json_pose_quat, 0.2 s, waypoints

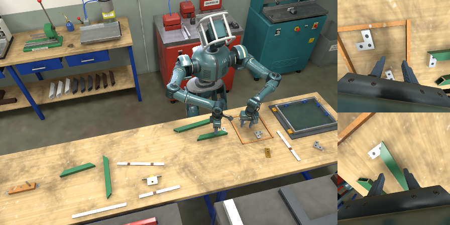R 502 -122 971, 1 0 -100, 95 -32 0, 53. L 523 86 965, 0 -4 -100, -33 -94 4, 45. Base. Camera 1442 -589 2250, -67 11 -73, 22 97 -5
{"right": {"position": [0.502, -0.122, 0.971], "rotation": [0.001, 0.814, 0.581, 0.003], "gripper": 0.053}, "left": {"position": [0.523, 0.086, 0.965], "rotation": [0.019, 0.986, -0.167, 0.002], "gripper": 0.045}, "base": [0.000, 0.000, 0.000]}

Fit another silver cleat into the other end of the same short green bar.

{"right": {"position": [0.501, -0.118, 0.975], "rotation": [0.000, 0.731, 0.683, 0.003]}, "left": {"position": [0.530, 0.103, 0.966], "rotation": [0.024, 1.000, 0.015, 0.003]}}
